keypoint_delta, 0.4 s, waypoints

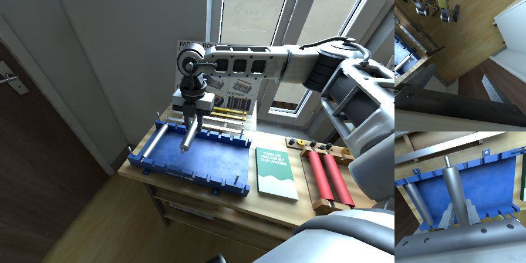R -10 322 356, 0 100 -1, 96 -1 -29, 27. L -428 108 84, 0 100 0, -92 0 -39, 110. Base. Head -23 44. Camera 449, 0 69 72, 100 0 0

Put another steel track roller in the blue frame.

R406512517524499494473500510 L500500500500500500500500500 B500500500 E500500
